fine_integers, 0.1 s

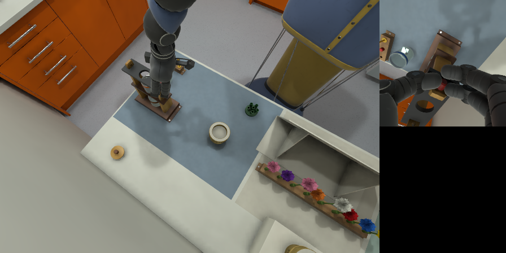R 744 -234 238, 6 -18 -98, 77 63 -7, 1, tips 0 -13 159, 15 7 159, -15 14 161. Base. Camera 885 102 782, -18 -27 -94, -76 65 -4
74368,-23401,23834,12780,27156,-2040,83,0,-1314,15900,1517,656,15904,-1517,1381,16093,0,0,0

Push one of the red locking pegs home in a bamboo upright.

74367,-23418,23830,12780,27154,-2040,131,0,-1414,15900,1517,684,15920,-1517,1480,16093,-2,-5,0
